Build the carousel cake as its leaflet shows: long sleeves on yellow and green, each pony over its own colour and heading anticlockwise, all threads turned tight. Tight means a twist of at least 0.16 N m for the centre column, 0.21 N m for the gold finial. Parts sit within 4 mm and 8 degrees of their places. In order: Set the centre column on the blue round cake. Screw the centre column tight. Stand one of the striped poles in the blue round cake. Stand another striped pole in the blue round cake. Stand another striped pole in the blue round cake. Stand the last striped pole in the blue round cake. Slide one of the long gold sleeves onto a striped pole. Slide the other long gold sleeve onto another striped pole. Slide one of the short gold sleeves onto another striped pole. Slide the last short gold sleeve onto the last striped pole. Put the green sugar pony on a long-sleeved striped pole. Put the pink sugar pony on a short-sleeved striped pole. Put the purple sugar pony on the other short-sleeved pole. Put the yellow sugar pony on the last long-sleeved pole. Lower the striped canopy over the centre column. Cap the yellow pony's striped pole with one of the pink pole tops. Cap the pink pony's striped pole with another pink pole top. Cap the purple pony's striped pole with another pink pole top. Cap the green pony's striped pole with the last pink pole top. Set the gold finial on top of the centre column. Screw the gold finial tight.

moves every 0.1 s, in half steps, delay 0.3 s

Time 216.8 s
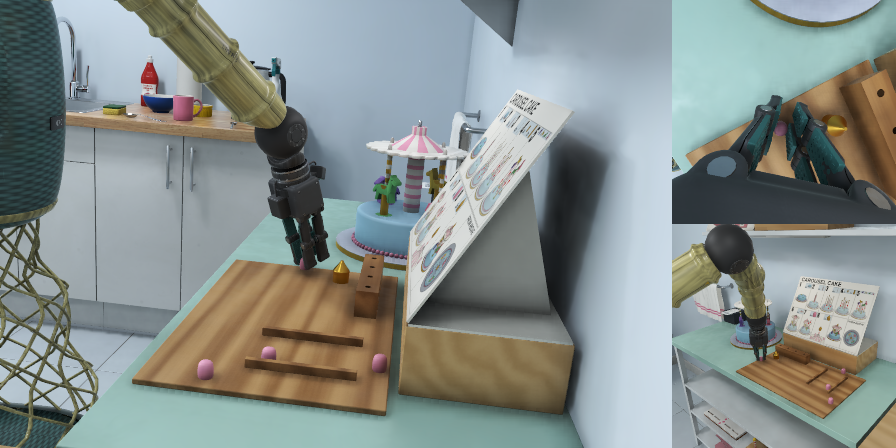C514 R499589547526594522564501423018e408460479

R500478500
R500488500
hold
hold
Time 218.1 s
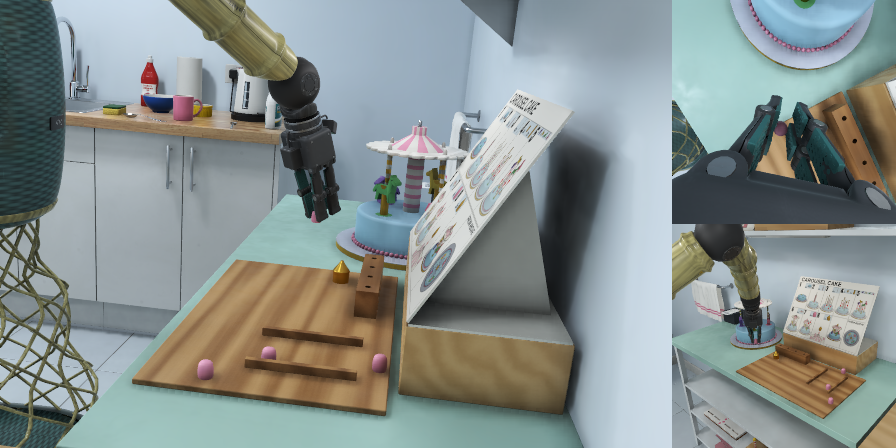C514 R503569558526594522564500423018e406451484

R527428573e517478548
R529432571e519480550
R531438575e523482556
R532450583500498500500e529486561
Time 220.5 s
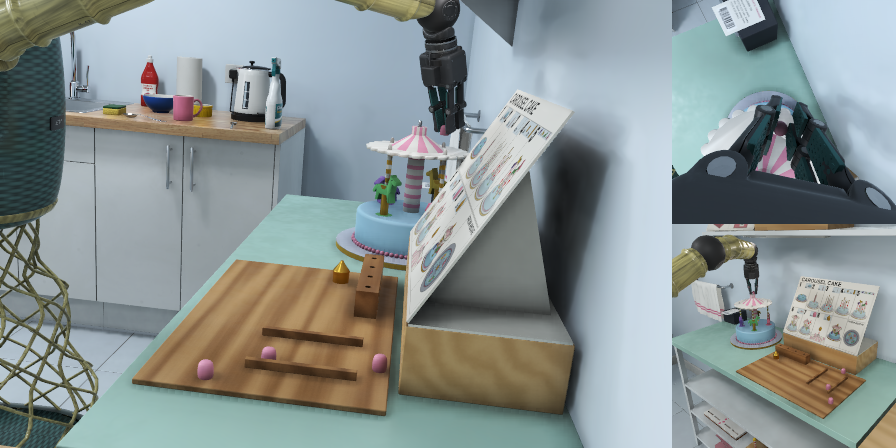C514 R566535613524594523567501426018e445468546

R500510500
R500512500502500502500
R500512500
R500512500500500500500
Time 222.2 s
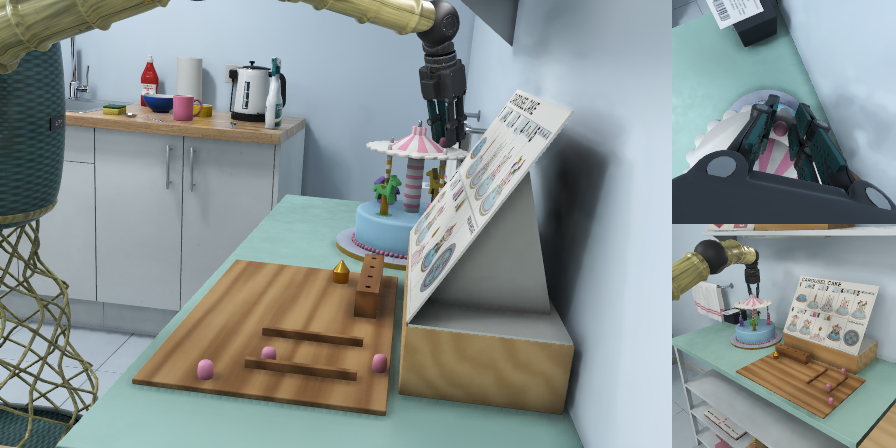C514 R566541613524594524567502426032e446471545

R490454512500502500500
R469458535500508500500
R447476557500514500500
R431482567500518500500
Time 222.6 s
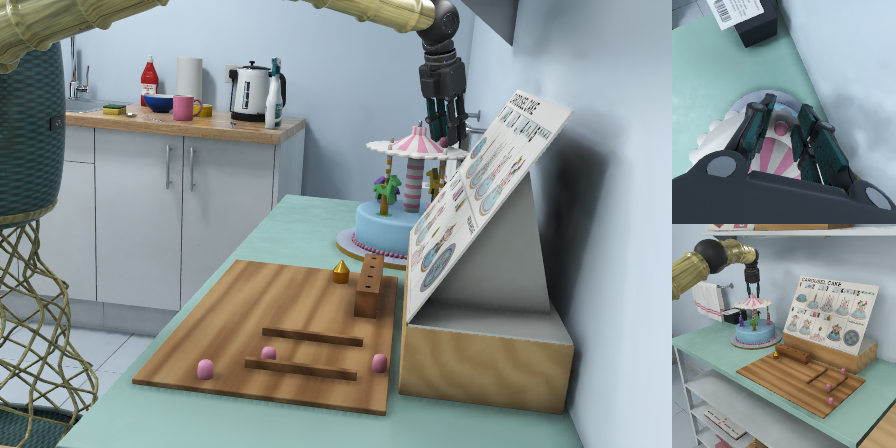C514 R566539613524594524567502426032e445470545

R425480557500520500500e464432509
R426480505500522500500e458430481
R435482449500524502500e449430453
R446484413500522502500e449442437
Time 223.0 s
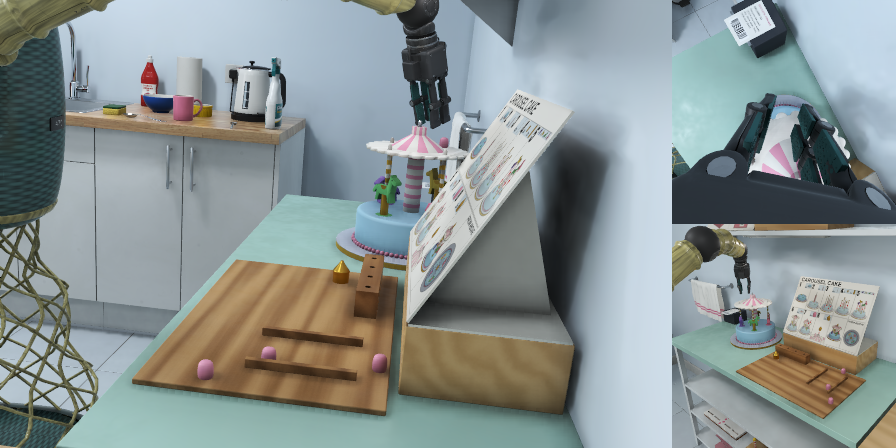C514 R556532624526594521559501420032e440458548

R456490401500520502500e453456433
R462500399500520502500e455464433
R464508399500518502500e457470437
R464520399498518502500e459476443
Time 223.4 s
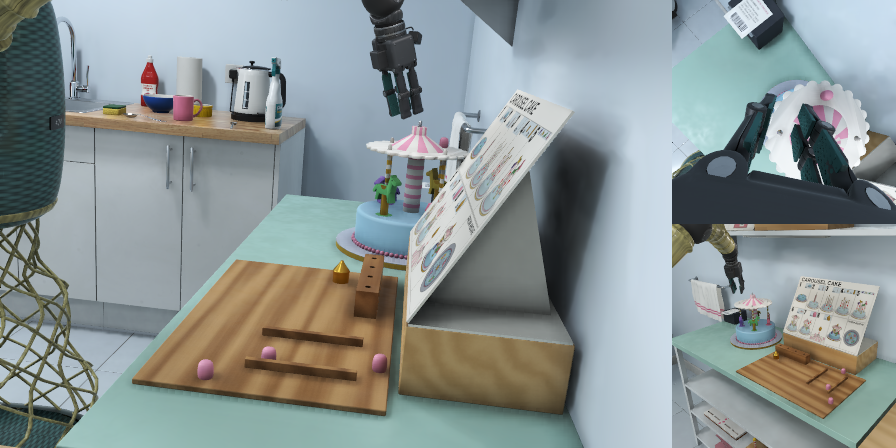C514 R541528617530594516545501411032e429443540

R464526401498518500500
R464530405500518500500
R462530405500518502500
R464530403498518502500e465488453
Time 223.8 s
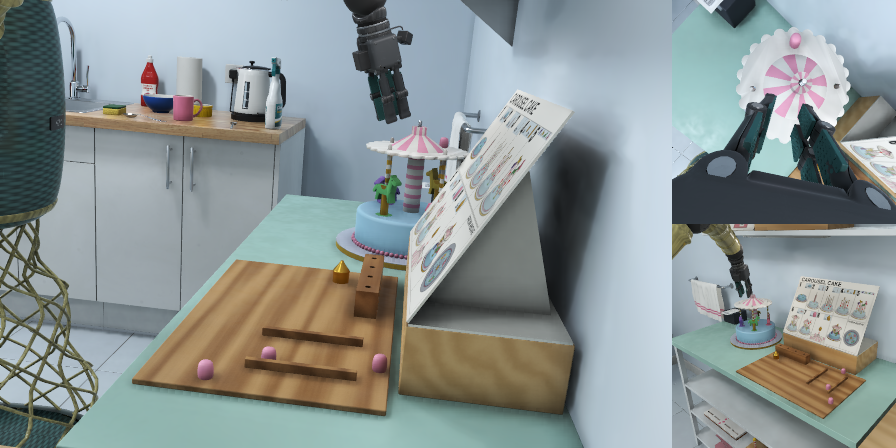C514 R532531592532594511530501405032e417435523

R464532405498518500500
R464532405500518500500
R462530405500518502503e465492461
R462530405498518502500e465494461
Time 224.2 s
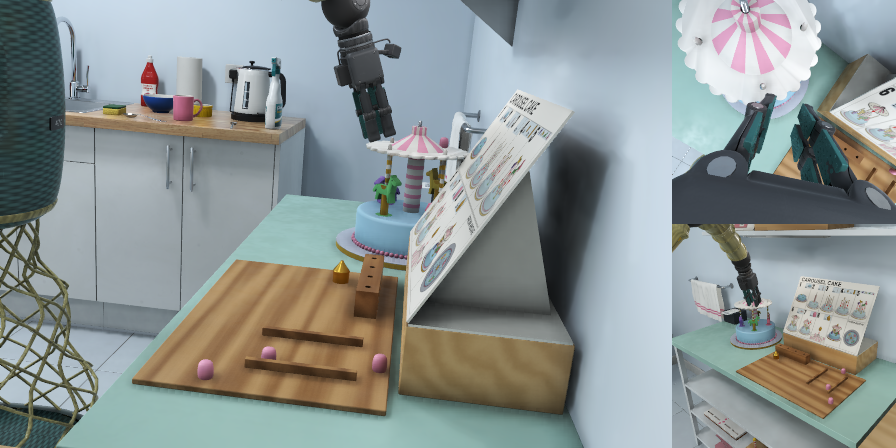C514 R525537574533594507518501402032e411432515

R464532405498518500500e467494465
R464532405498518500500
R462530405498518502500
R462530405500518502500e469498469
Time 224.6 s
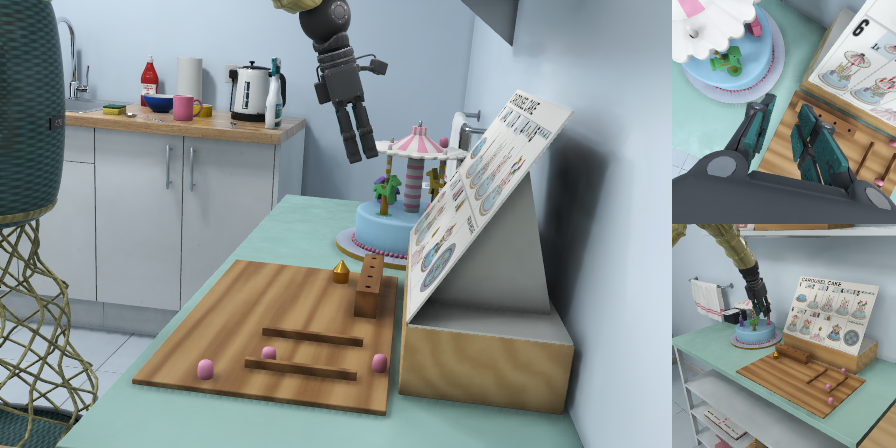C514 R517544552534594503505501400032e402430506

R464532405500518500500e469500467
R464532405498518500500e471500471
R462532407498518502500e473500473
R464528407498518500500e476502474
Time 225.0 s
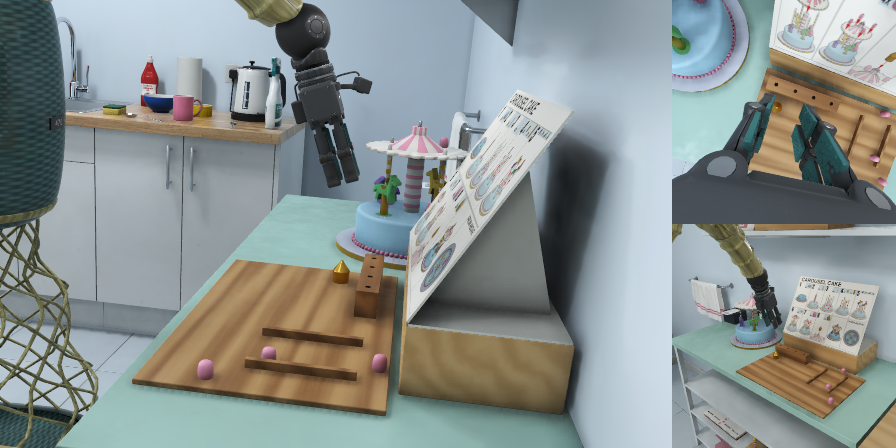C514 R509551531533594498491501400035e395429499

R464530405498518500500
R462532405498518500500
R464532405500518500500e478506474
R462530405500518500500e479510470
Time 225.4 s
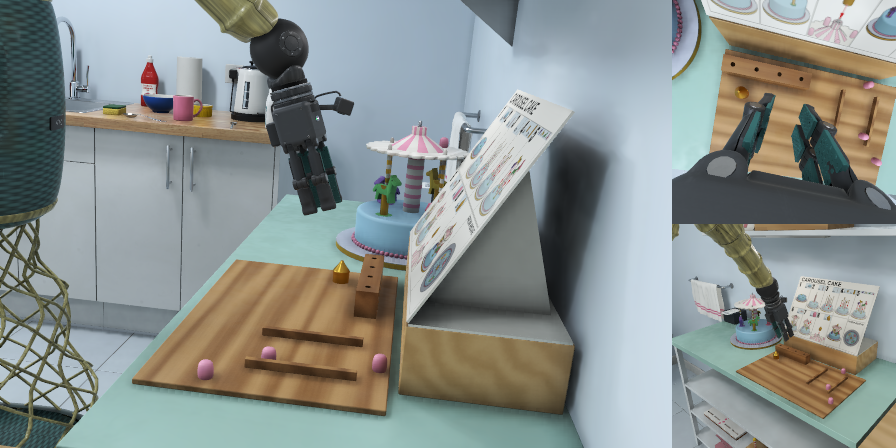C514 R500559508533594493476501403035e388430490

R462530405498518500500e481510472
R464530405498518502500e484512474
R464530407498518502500e486514476
R464530407498518500500e486514476
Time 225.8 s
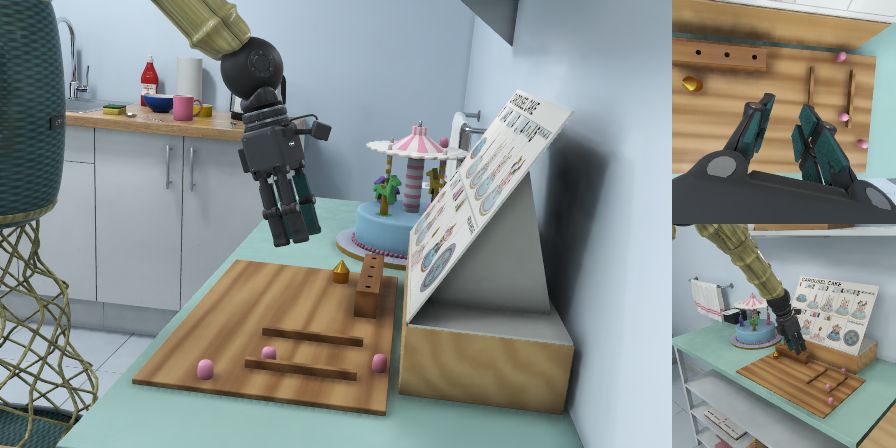C514 R492566486532594489463501407035e383432483

R462530407498518500500e486516474
R462532405498518500500
R464530407498518500500
R466528417500516500500e490520474
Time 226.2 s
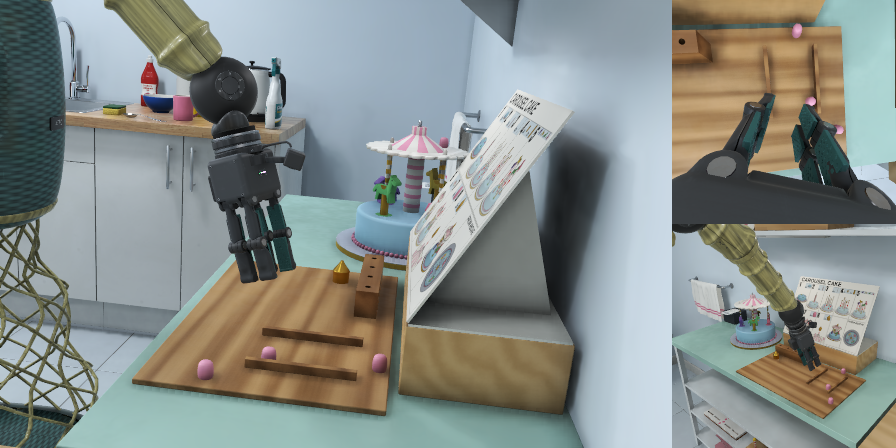C514 R485572468530594485452501412035e380435478

R471522429500514500500e488520474
R479516446498512500500e494514484
R487510468498508500500e500508492
R496504486e502502500
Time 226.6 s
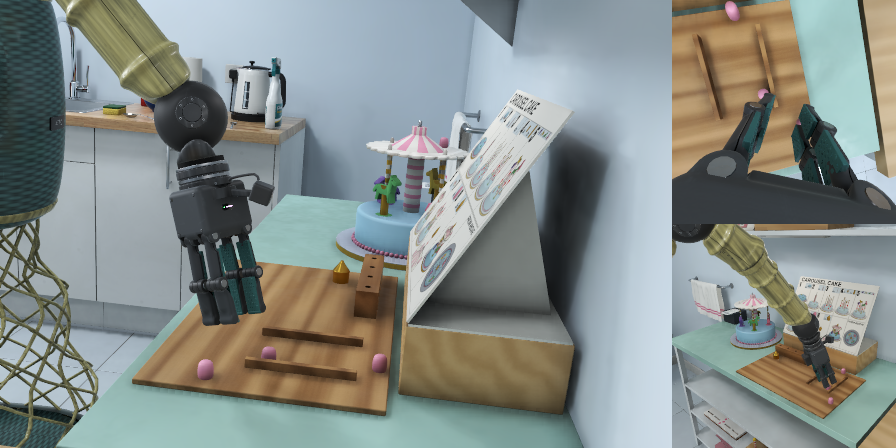C514 R477579448527594481441501419035e376439472

hold
R498498502
hold
hold
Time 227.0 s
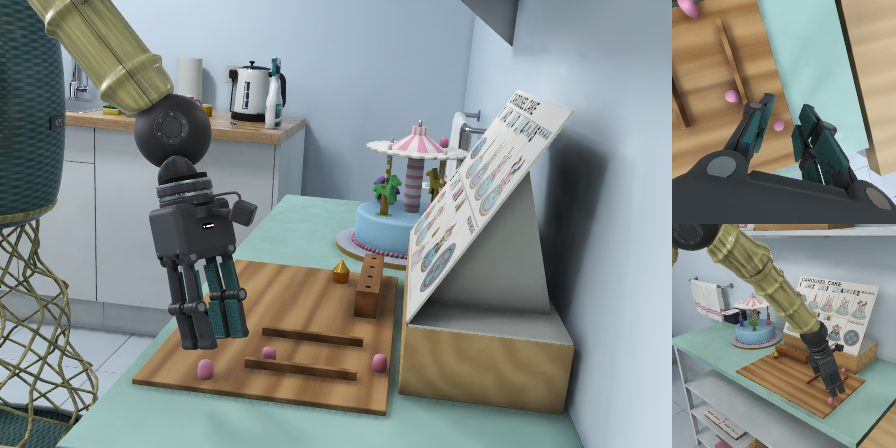C514 R474582439526594479437500423035e375442469

hold
hold
R500498502
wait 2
R500514502
R500532504
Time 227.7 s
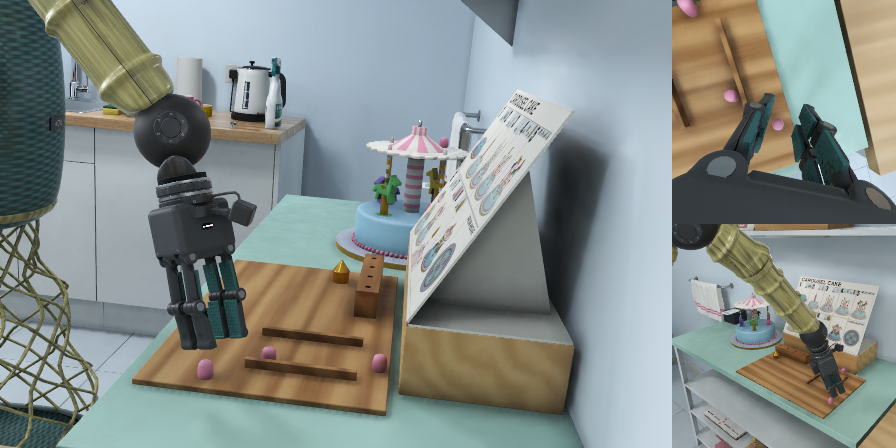C514 R474582439526594479437500423035e375442469

R500538504
R500532502
R500522502
R500516502
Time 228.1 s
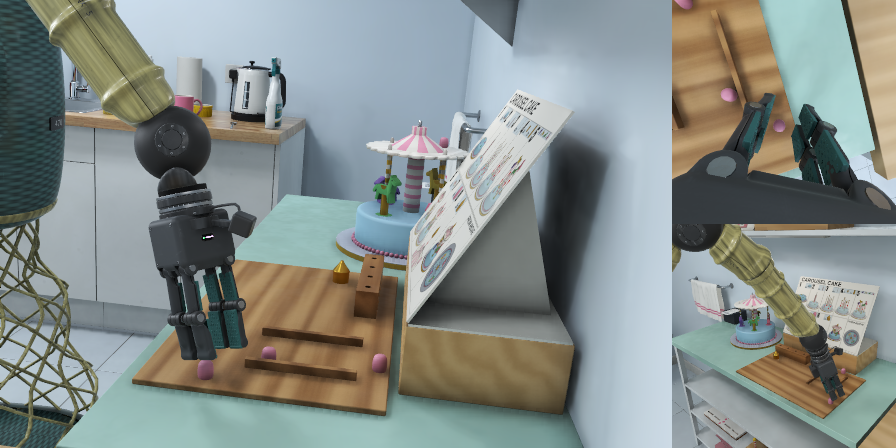C514 R474587440526594479437500423035e378443470

Re502506496
R498502502
hold
R500498502500500500465
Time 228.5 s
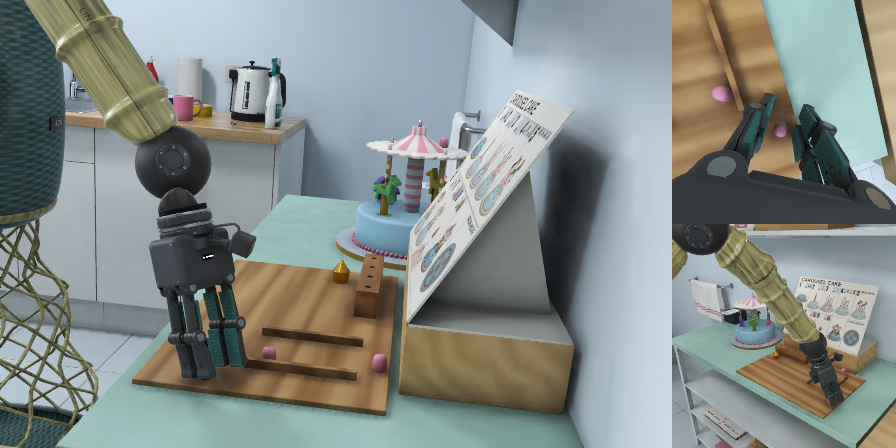C514 R474592440526594479437500423035e382445471

hold
hold
hold
R498496500
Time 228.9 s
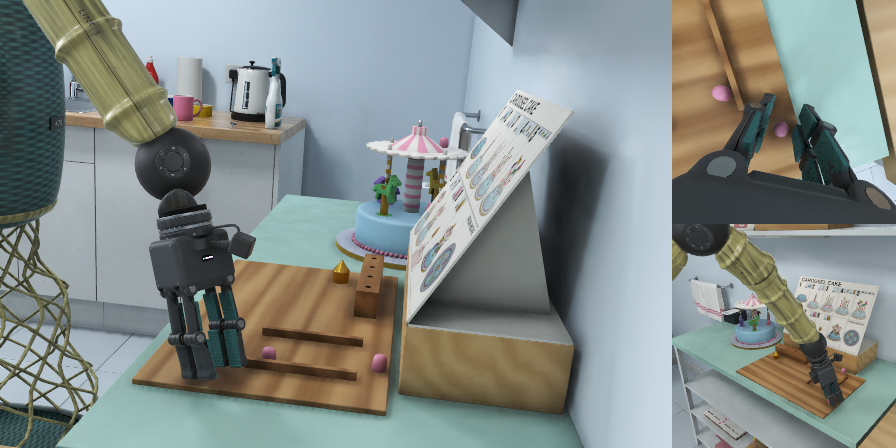C514 R474592440526594479437500423021e382446470

R498482500
R500464502
R500456502
R500458502
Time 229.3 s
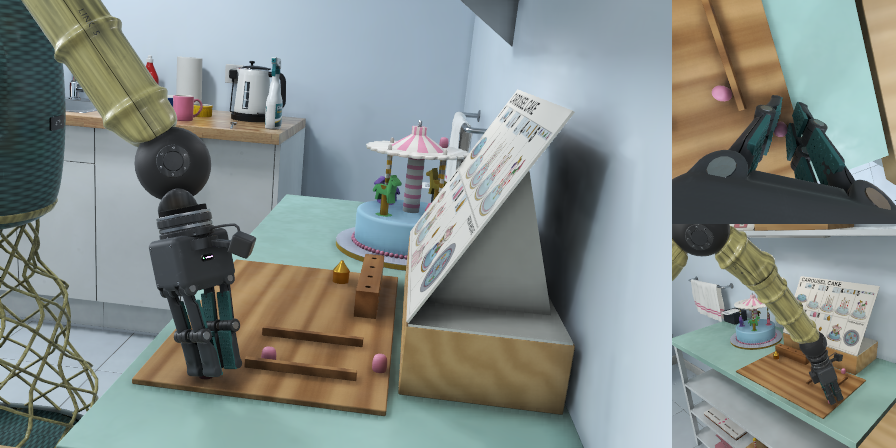C514 R474590440526594479437500423018e381445470

R500468502e478490496
R500476500e484494496
R500488500e492496498
Re498500498
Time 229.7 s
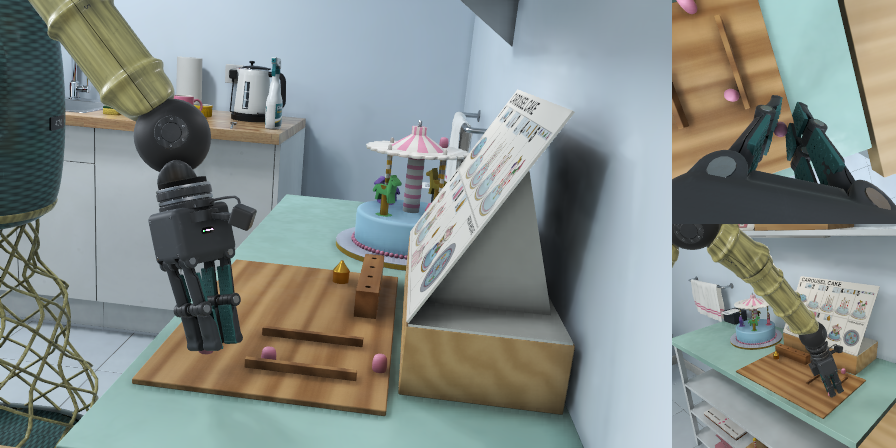C514 R474582440526594479437500423018e376441470

hold
hold
hold
hold
R514490526
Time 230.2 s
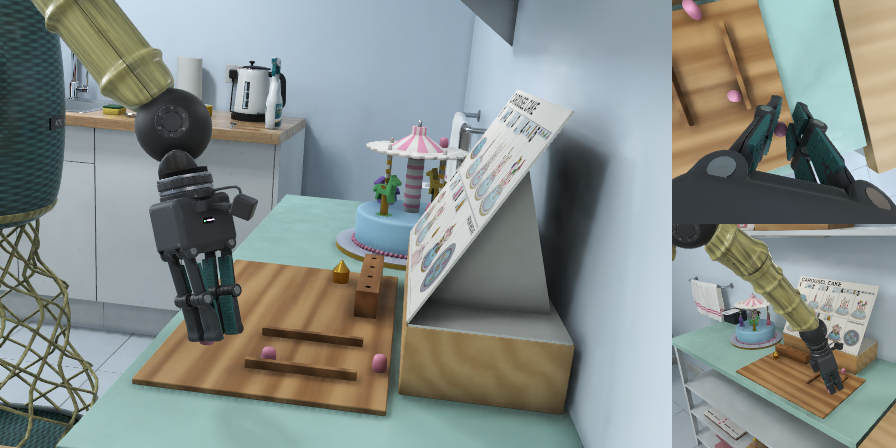C514 R474581440526594479437500423018e375441470

R531480553
R545472577e541476547
R554468591e541478549
R556466595e543478551
R556468591e541480551
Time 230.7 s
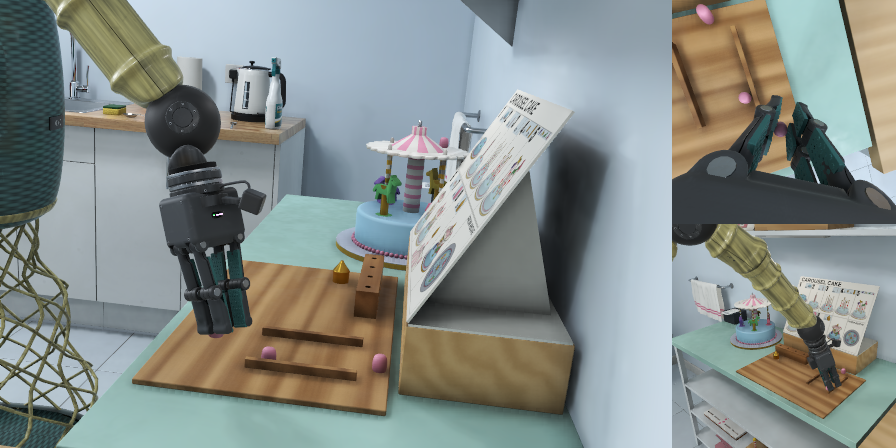C514 R478578447526594479436500423018e380437476

R556470589e539484551
R556470591e537486551
R556466593e537486551
R556466593e537488551
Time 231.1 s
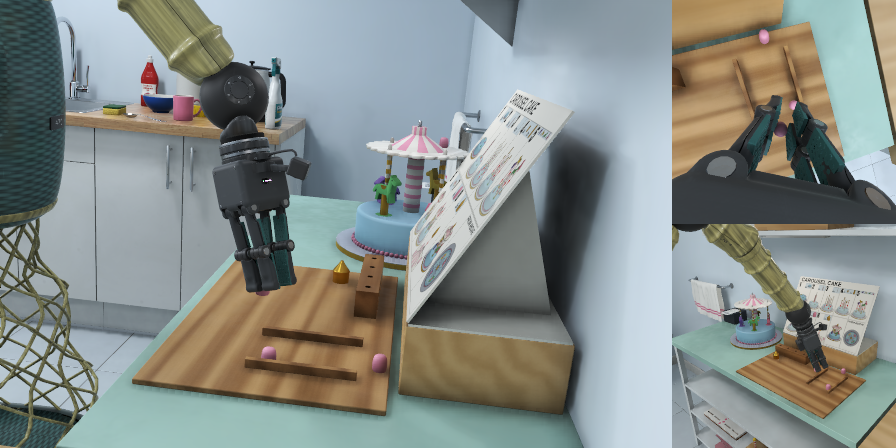C514 R491571467526594478436500423018e390433488

R556468593e535492551
R556470591e535494551
R556470591e535496551
R556468591e535498551
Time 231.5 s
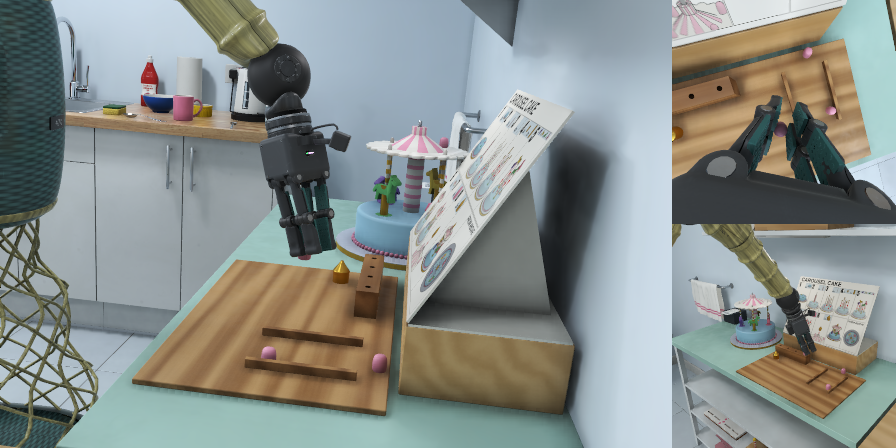C514 R501565484526594478436500423018e396430497

R556468591e533500553
R554470591e535502553
R556470591e535504553
R558468591e533506553
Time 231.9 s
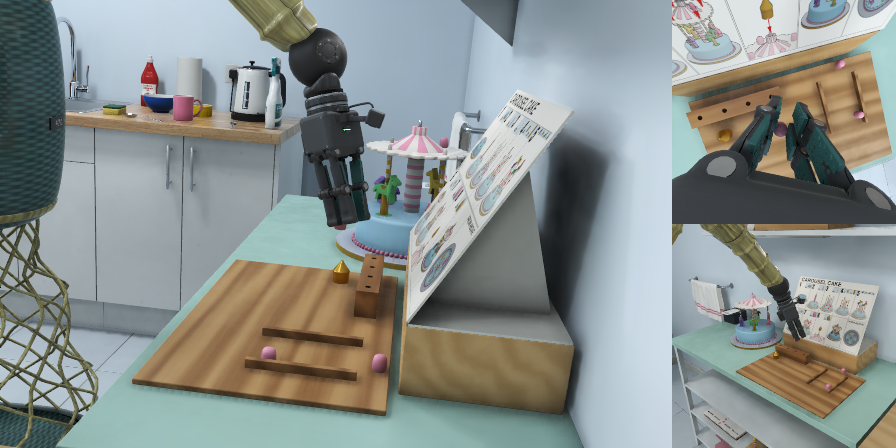C514 R514559504526594479436500423018e404429509

R556468593e535510553
R556468591e533512555
R556468591e535514555
R556470591e535518555
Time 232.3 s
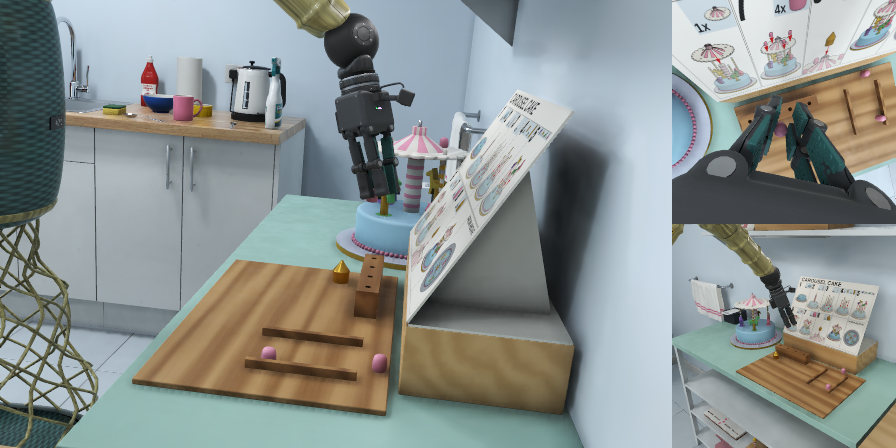C514 R528551527525594479436500423018e414431525

R556468591e535520557
R556470591e535524559
R556468591e535526561
R556470591e535530561
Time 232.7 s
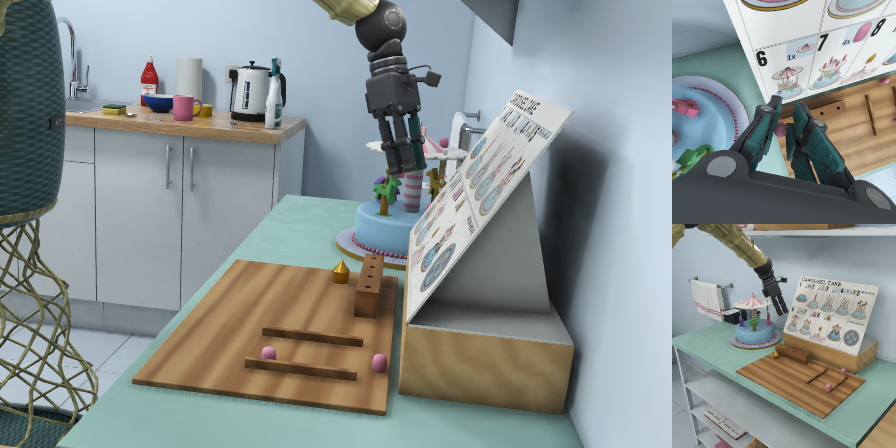C514 R539545544525594479436500423018e420434534

R556470591e537536561
R554470589
R547474577
R537482561
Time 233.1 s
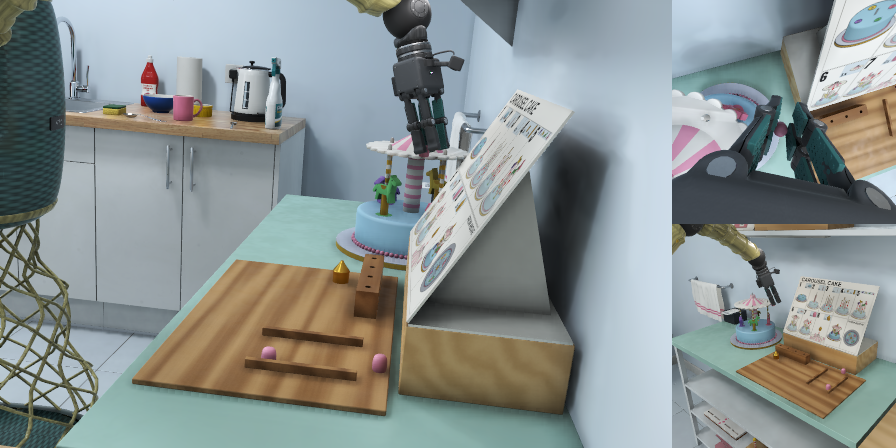C514 R551538564525594479436499423018e428440547

R523498538
R510514516
R502514504
R500506500500498500500
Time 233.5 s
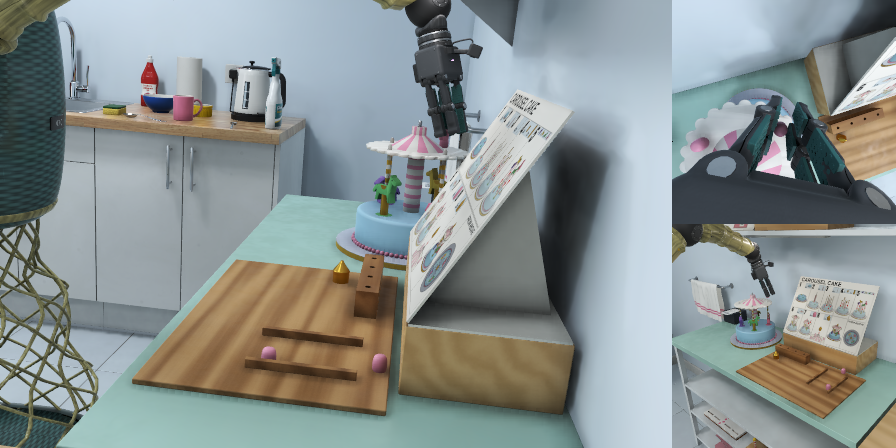C514 R562533581525594478436499423018e435448560

hold
hold
hold
hold
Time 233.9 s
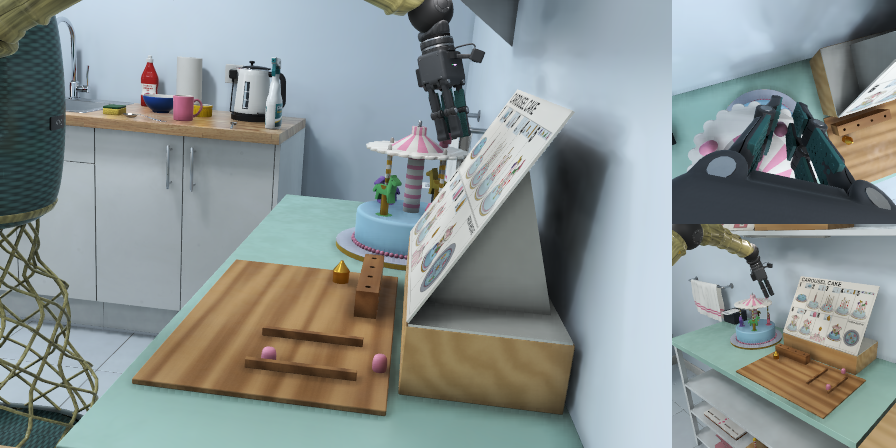C514 R563535583526594479437500422018e436450562

hold
R498500498
hold
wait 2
R500504502
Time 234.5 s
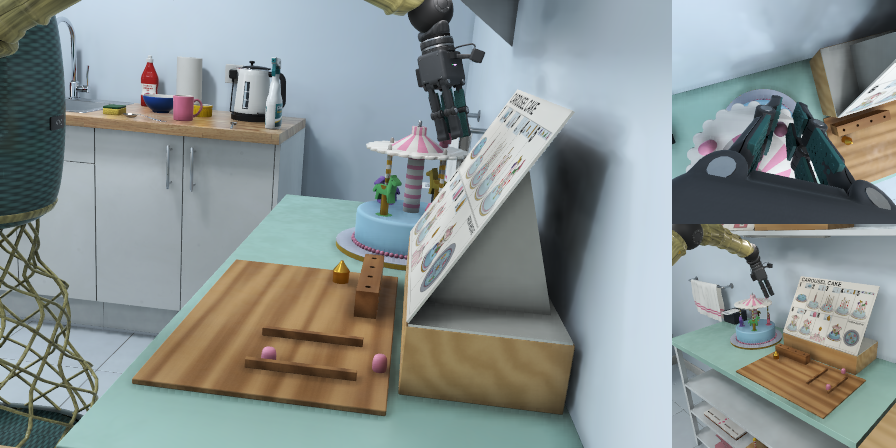C514 R563535583526594479437500422018e436450562

R500508502
R500512500
R500512500
R498512500
R498512502
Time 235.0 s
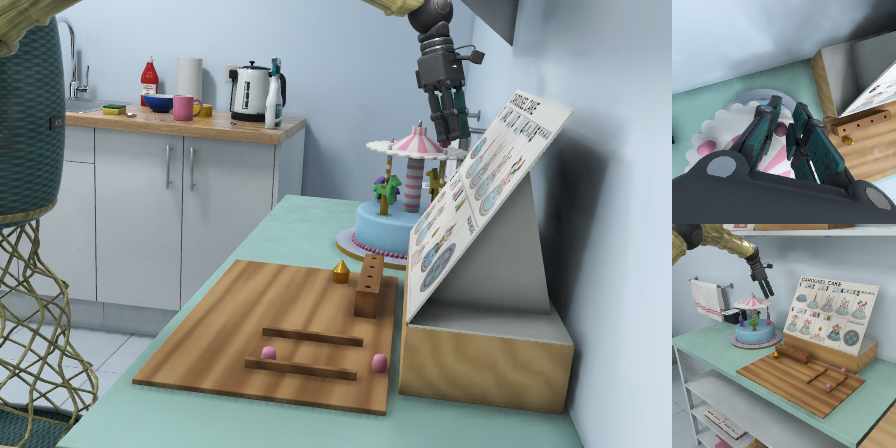C514 R563536583526594479437500422018e436450562

R500512502
R500512500
R500508500
hold
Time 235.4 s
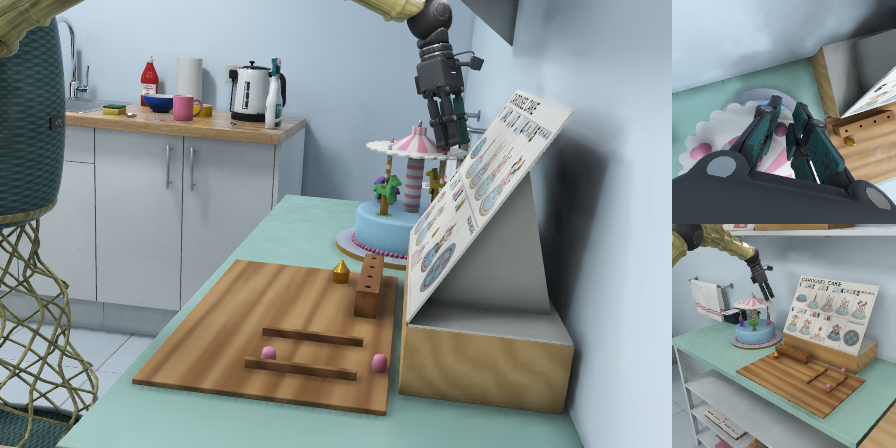C514 R563539583526594479437500422018e437451562

hold
hold
hold
R500500500500500500514
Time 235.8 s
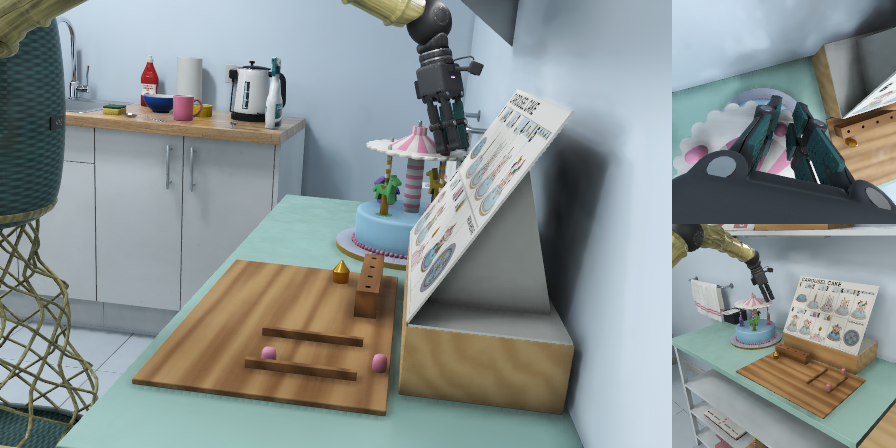C514 R563541583526594479437500422018e437452562

hold
hold
hold
R496484498
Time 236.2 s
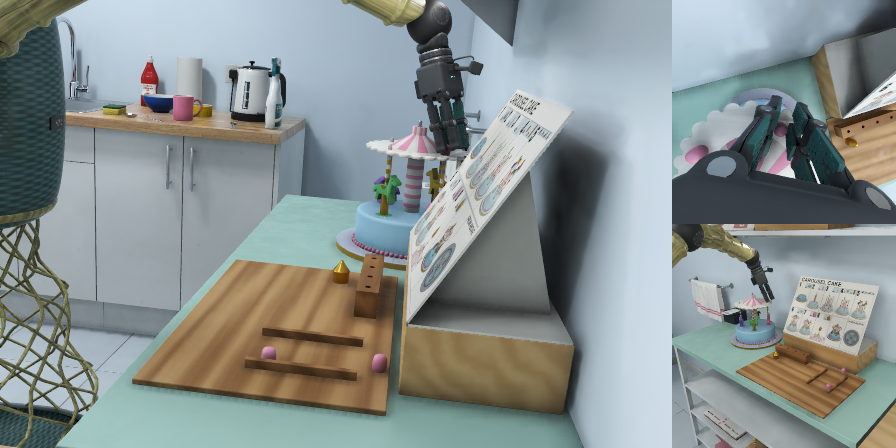C514 R563541583526594479437500422021e437452562

R492460494e490484486
R478454478502498502500
R455470453504494504500
R437492435504492504500
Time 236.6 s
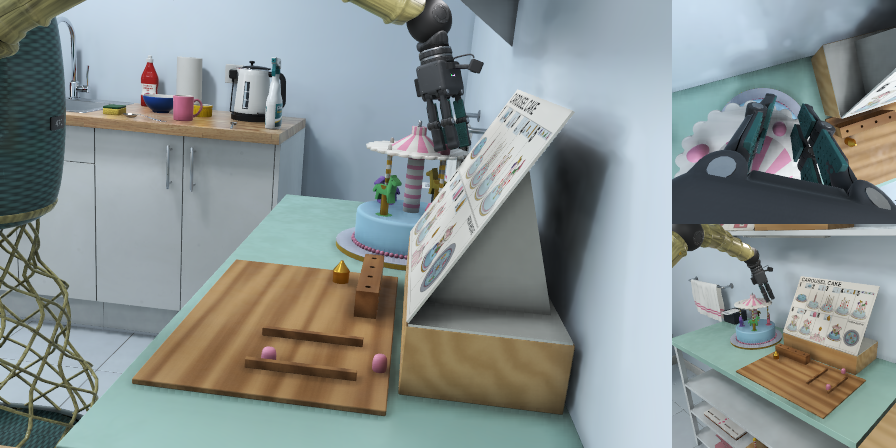C514 R562537582526594479437499422032e436450561

R427514427504492506500
R425526425504492508500
R427534425504492508500e458470415
R427536425504490506500e460478415
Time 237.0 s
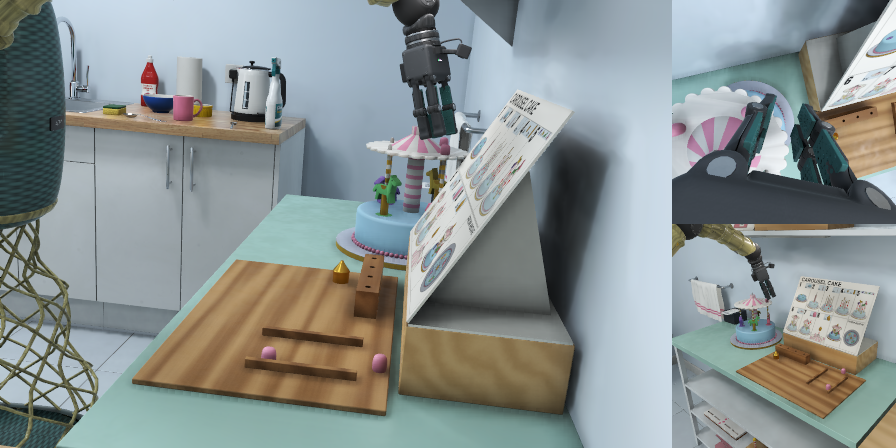C514 R552534572525595482441500419032e429442551

R427538425504490506500e460482421
R427538427504492508500e463488425
R429538429504492508500e463492425
R431538427502492508500e463498425
